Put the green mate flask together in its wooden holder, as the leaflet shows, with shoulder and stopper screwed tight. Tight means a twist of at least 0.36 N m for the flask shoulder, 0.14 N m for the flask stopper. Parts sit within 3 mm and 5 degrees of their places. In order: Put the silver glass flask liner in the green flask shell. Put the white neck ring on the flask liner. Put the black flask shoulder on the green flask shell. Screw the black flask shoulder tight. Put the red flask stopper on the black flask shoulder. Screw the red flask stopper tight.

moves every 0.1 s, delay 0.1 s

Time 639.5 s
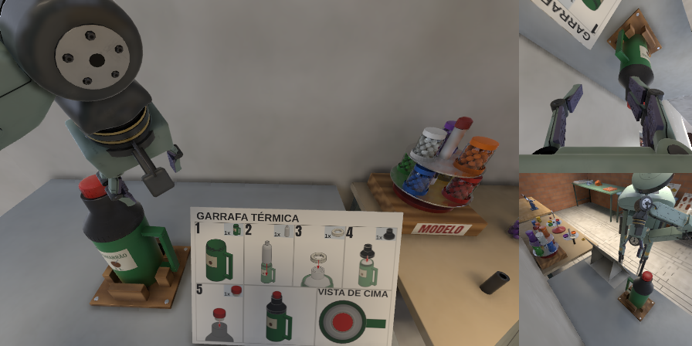C535 R456553321478585548424516437075e414539232

done
